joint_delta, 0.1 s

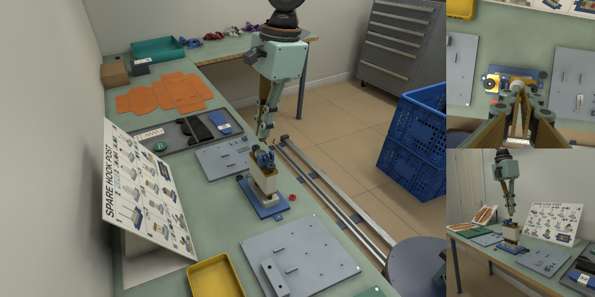R joints 29 31 106 6 35 -34, 713 -361 234, 15 -2 -99, 0 -100 2, 4. Torso joints 152. Base. Camera 998 182 647, -23 -76 -61, -93 35 -8

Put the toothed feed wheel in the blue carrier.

R484496519528480489496 B500500500
